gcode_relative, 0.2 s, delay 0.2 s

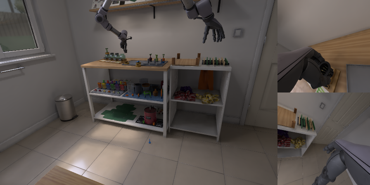R 354 -517 1130, 0 0 -100, 100 0 0, 96, tips 15 -12 123, 26 105 124, 5 106 125, -16 106 122, -40 102 103. L 180 569 1004, 0 0 -100, -21 -98 0, 31, tips 15 -22 124, 23 -70 125, 5 -66 125, -12 -43 56, -28 -40 50. Base. Camera -536 -1229 1206, 40 84 -37, 89 -45 -6

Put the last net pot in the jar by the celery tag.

T2 G91 G1 X-6.9 Y13.2 Z-3.0 A-0.1 B-0.1 C0.3 S16.2
